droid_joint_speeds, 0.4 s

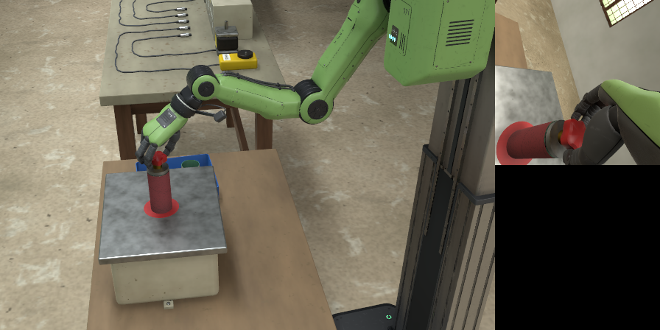R joints 28 -1 86 -71 -36, 649 -162 343, 19 -33 -92, 87 49 0, 41, tips 14 18 124, 24 74 125, 6 74 125, -10 40 62. Torso joints 863. Base. Camera 776 1158 1170, -22 -81 -55, -97 26 0

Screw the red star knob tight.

[0.12, 0.10, -0.13, -0.21, 1.70, 0.75, 0.002, -0.027, 0.012, 0.003, 0.016, 0.003, -0.001, 0.015, 0.002, 0.000, 0.000, -0.007, 0.000, 0.000, 0.000, 0.000]
